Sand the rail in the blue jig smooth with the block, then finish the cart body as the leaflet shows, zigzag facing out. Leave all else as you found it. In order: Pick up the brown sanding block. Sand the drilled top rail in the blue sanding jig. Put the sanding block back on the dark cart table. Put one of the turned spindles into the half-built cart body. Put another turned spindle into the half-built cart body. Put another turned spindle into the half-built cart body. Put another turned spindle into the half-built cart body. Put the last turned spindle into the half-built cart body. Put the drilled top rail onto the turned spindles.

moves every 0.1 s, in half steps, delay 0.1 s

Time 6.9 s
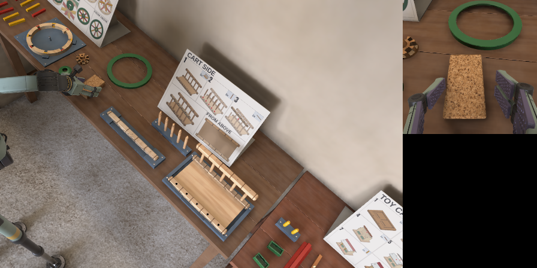C558 R425795473540573556581501441080e318787440

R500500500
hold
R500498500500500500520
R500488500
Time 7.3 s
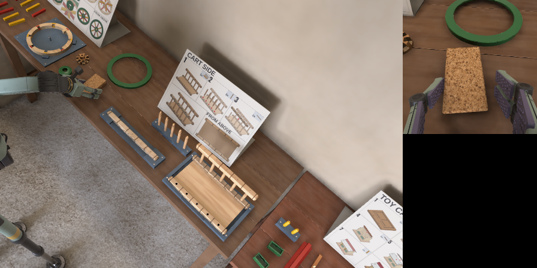C558 R426797473541573555580500440080e318789439

R500476500
R499460502
R500448500
R500452500
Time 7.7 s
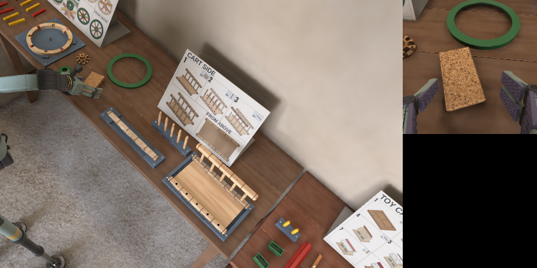C558 R426792473541573555580500440100e319786440

R500466500
R499484502
hold
hold
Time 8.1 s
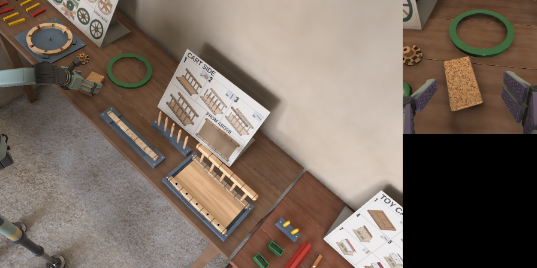C558 R426785473541573555580500440100e320781443

hold
R501500507500494500480
R502500514500486500500
R502500523500476500500
R500504531500470500500
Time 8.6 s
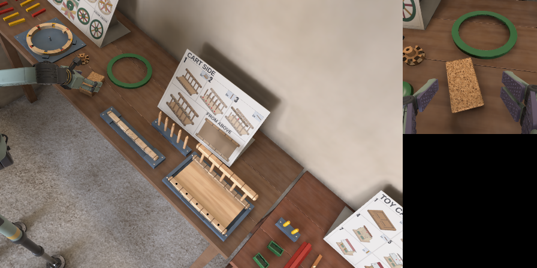C558 R426785475538573556583500444094e321780444

R500516531500470500500
R499530524500476500500
R501542512500486500500
R500548504
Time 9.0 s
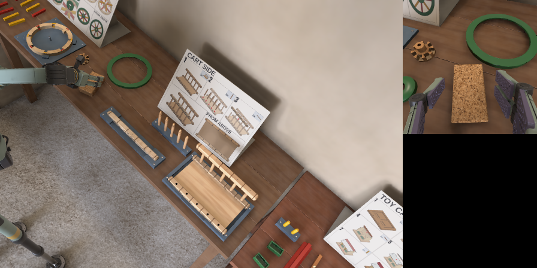C558 R426788481527573563592500461080e326778447

R500540500
R498530499
hold
hold
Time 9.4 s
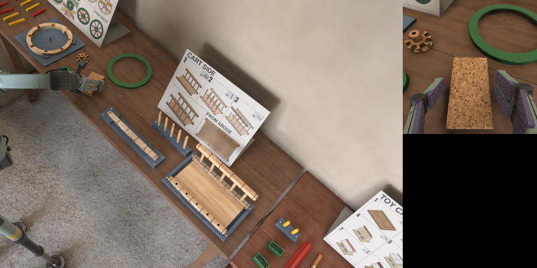C558 R426796481525573563593500463080e325782446

R500500500
hold
R500500500500500500460
R500500500500500500460
R500500500500500500460
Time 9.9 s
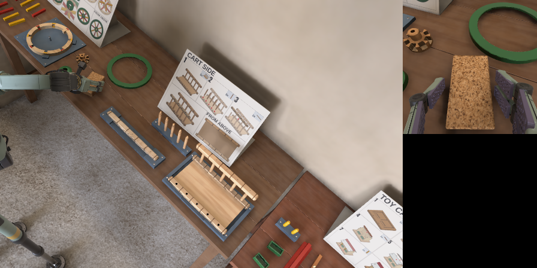C558 R426797481525573563593500463077e325783445

R500500500500500500460
R500500500500500500460
R500500500500500500490
R500500500500500500490
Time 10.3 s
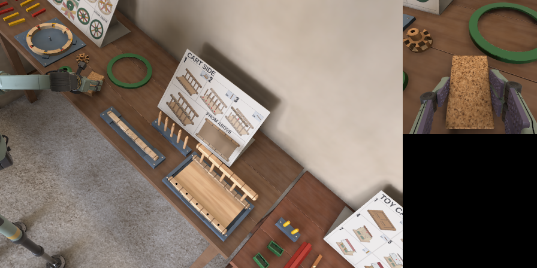C558 R426797481525573563593500463061e325783445

R500500500500500500490
hold
R500490500
R501476498500502500500
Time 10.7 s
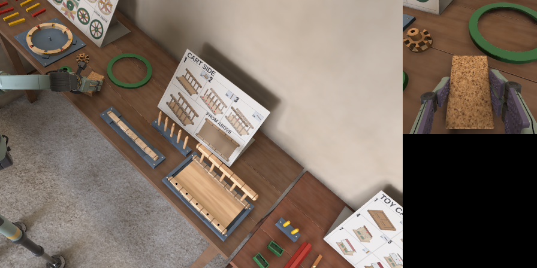C558 R426797481525573563593500463061e325783445

R506454492500512500500
R510442485500524500500
R515454474500542500500
R518478467500556500500
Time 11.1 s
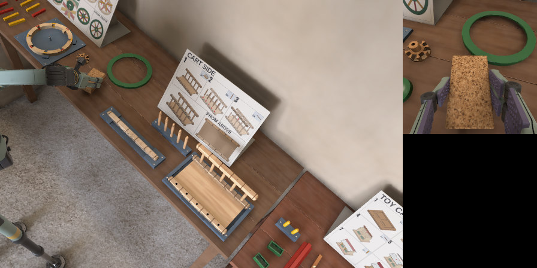C558 R427787479532573560588500453061e325779446

R523494462500562500500
R523498462498562499500
R521498461499564497500
R520498463499564497500
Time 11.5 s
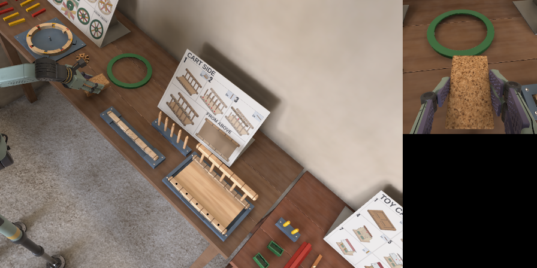C558 R432786471554574541561500420061e319782442

R520500463501564498500
R520500463500562500500e511526501
R519500460500562500500e525524508
R519498460500562500500
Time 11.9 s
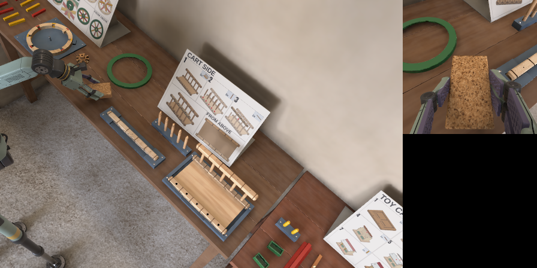C558 R436786463567573513519500402061e319788440

R522500459500562500500
R524504459500558500500
R530510457500544500500
R532514458500528500500
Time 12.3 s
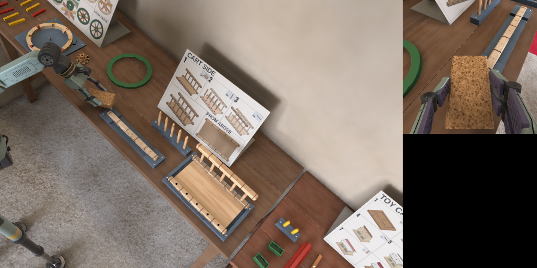C558 R440786455566573485478500403061e326791443

R530516466500516500500
R522514477
R511508490
hold
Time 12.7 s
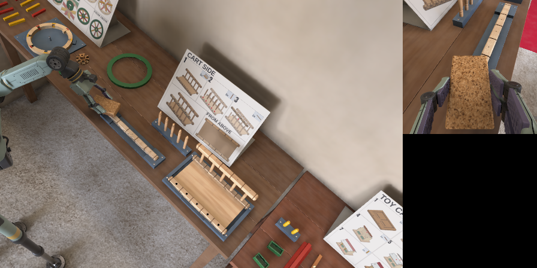C558 R445789448564573478468500405061e331792446

hold
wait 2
R498504499
R498506499
R499508502
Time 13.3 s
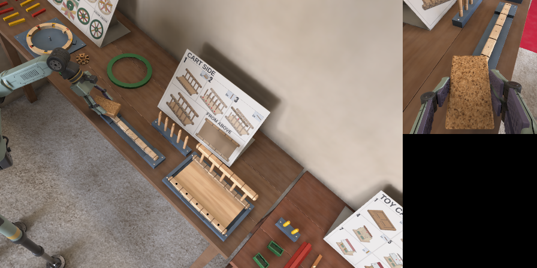C558 R445789448565573478468500405061e331792446

R519508485
R550508455
R579508429
R590508419
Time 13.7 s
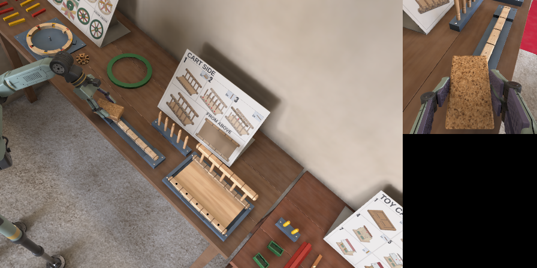C558 R451790443565573478468500405061e333792447

R591508417
R588508418
R588508418
R589508416
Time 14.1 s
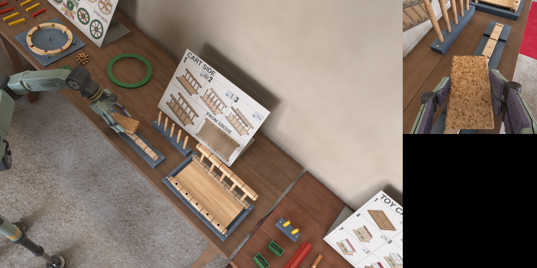C558 R469790427565573478468500405061e348787453

R589508416
R588508418
R589508416
R587508420
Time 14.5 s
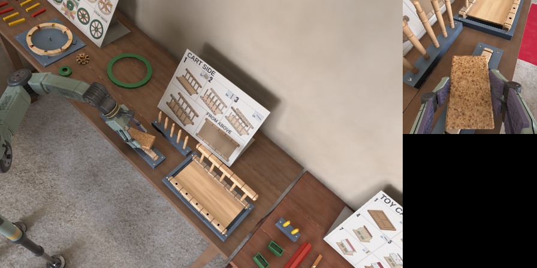C558 R486790411565573478468500405061e368781457

R589508416
R587508420
R550508451
R489508508
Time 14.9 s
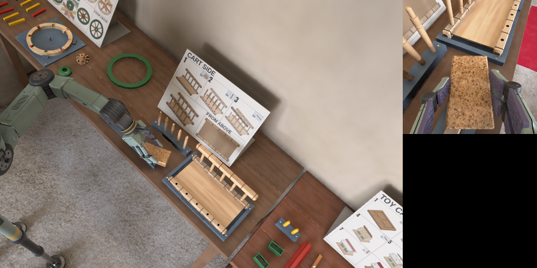C558 R503790396564573478468500405061e390776455

R436508558
R414508581
R412508582
R413508578
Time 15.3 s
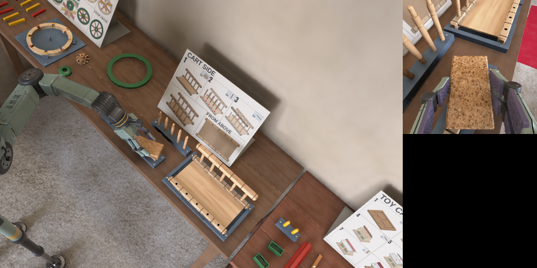C558 R492790406565573478468500405061e379778457

R410508581
R413508580
R412508582
R415508579
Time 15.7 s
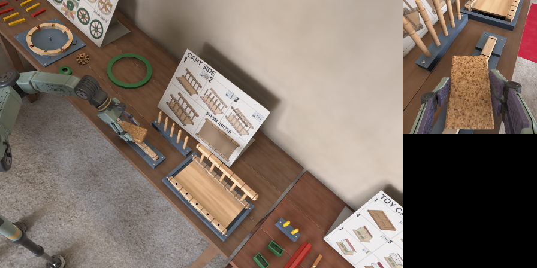C558 R474790422565573478468500405061e357783456

R412508582
R414508583
R412508582
R412508582
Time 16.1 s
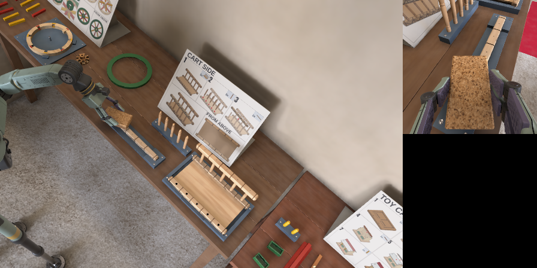C558 R457790438565573478468500405061e339787450

R451508547
R513508491
R566508441
R588508418
